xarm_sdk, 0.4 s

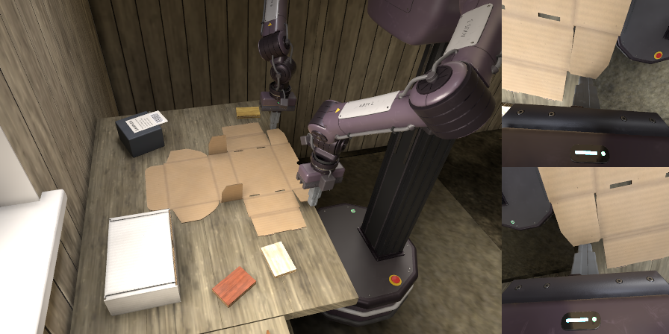R 346 -178 827, 9 -3 -100, 99 -9 9, 0. L 344 183 827, 10 2 -99, -99 -10 -10, 0. Base. Camera 686 805 1565, -19 -72 -67, -97 25 1
right.set_servo_cartesian([346.3, -177.7, 826.7, 174.6, 1.0, 84.9])
right.set_gripper_position(0)
left.set_servo_cartesian([343.9, 182.6, 827.1, -174.2, 0.7, -84.3])
left.set_gripper_position(0)
base.move(0.0, 0.0, 0.0)

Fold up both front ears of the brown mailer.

right.set_servo_cartesian([349.4, -147.6, 853.5, 180.2, -2.1, 89.7])
left.set_servo_cartesian([347.3, 152.8, 853.2, -179.8, -2.0, -89.3])
left.set_gripper_position(8)
base.move(0.1, 0.1, 0.0)
